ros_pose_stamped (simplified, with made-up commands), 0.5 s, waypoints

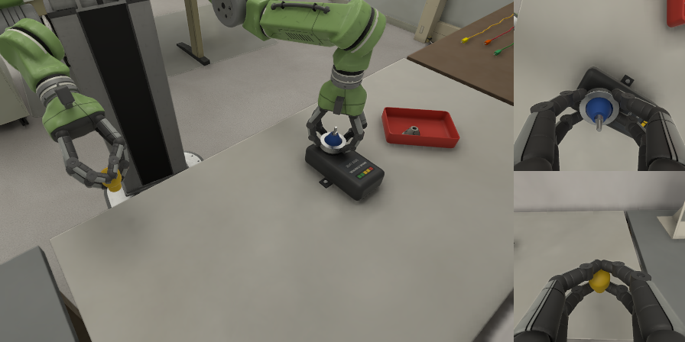R 555 -129 942, 79 16 -59, 19 -98 0, 0, tips 20 -2 144, 18 7 146, -18 14 146, -18 -14 146. L 592 330 855, 0 0 -100, 78 62 0, 33, tips 20 24 145, 18 -25 145, -18 -30 146, -18 29 146. Base. Camera 1012 -99 1354, -61 33 -72, 49 87 -1
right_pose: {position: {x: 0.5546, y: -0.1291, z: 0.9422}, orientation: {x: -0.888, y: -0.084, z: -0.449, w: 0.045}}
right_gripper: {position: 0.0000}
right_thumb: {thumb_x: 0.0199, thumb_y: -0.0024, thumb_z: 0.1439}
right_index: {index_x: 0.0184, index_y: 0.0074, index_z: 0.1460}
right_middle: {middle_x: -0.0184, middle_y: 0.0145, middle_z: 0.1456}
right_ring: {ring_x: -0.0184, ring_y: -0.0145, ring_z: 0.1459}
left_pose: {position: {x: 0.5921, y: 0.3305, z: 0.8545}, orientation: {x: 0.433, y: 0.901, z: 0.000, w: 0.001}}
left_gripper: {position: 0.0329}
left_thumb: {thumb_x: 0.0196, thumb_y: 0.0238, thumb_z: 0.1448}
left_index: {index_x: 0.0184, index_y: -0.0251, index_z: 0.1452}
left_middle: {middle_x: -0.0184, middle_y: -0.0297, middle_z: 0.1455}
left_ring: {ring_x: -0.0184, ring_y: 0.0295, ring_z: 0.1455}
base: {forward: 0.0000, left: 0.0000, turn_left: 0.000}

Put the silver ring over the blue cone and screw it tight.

right_pose: {position: {x: 0.5556, y: -0.1286, z: 0.9418}, orientation: {x: -0.889, y: -0.084, z: -0.449, w: 0.045}}
right_thumb: {thumb_x: 0.0187, thumb_y: 0.0161, thumb_z: 0.1326}
right_index: {index_x: 0.0184, index_y: -0.0267, index_z: 0.1238}
right_middle: {middle_x: -0.0184, middle_y: -0.0189, middle_z: 0.1272}
right_ring: {ring_x: -0.0184, ring_y: 0.0207, ring_z: 0.1257}
left_pose: {position: {x: 0.5945, y: 0.3306, z: 0.8522}, orientation: {x: 0.810, y: 0.587, z: -0.001, w: 0.003}}
left_gripper: {position: 0.0182}
left_thumb: {thumb_x: 0.0183, thumb_y: -0.0024, thumb_z: 0.1331}
left_index: {index_x: 0.0184, index_y: 0.0148, index_z: 0.1252}
left_middle: {middle_x: -0.0164, middle_y: 0.0140, middle_z: 0.1245}
left_ring: {ring_x: -0.0184, ring_y: -0.0144, ring_z: 0.1255}
base: {forward: 0.0000, left: -0.0003, turn_left: -0.001}
